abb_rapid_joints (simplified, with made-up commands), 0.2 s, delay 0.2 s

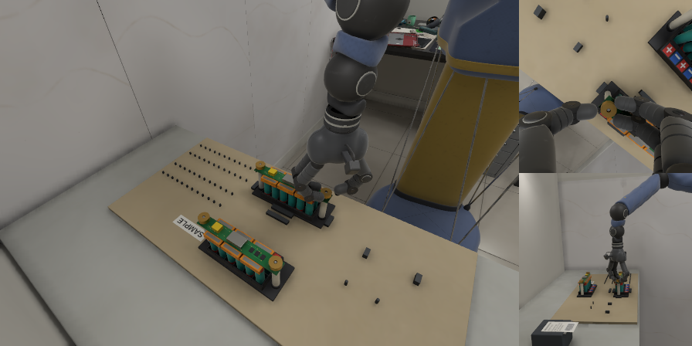R joints 114 48 -132 105 -63 9 -156, 738 -380 100, 0 0 -100, 50 -86 0, 24, tips 0 -24 158, 15 23 160, -15 23 160. Torso joints 703. Base. Camera 1147 -312 529, -64 -37 -67, -46 88 -5
MoveAbsJ [113.7,47.9,-131.9,105.3,-63.3,8.8,-156.5], v10, fine, tool0;
g_MoveTo 23.8;
Set_thumb [0.0,-23.6,158.1];
Set_index [15.2,22.7,160.2];
Set_middle [-15.2,22.5,159.9];
Set_torso [703.2];
Set_base [0.0,0.0,0.0];

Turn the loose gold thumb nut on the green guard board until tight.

MoveAbsJ [114.0,47.7,-132.4,105.2,-62.9,9.1,-160.2], v10, fine, tool0;
Set_thumb [0.0,-24.4,158.1];
Set_index [15.2,22.6,160.2];
Set_middle [-15.2,22.4,160.0];
